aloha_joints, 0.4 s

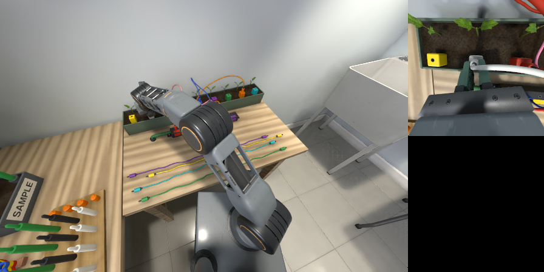R joints -46 41 69 -11 41 20, 529 454 123, 44 28 -86, 53 -85 0, 14. Torso joints 344. Base. Head 1 53. Camera 11 165 604, 60 1 -80, 2 -100 0
[-0.805, 0.712, 1.202, -0.189, 0.709, 0.357, 0.14, 0.344, 0.000, 0.000, 0.000, 0.017, 0.924]

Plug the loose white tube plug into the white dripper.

[-0.801, 0.754, 1.186, -0.171, 0.733, 0.342, 0.00, 0.342, 0.000, 0.000, 0.000, 0.016, 0.924]
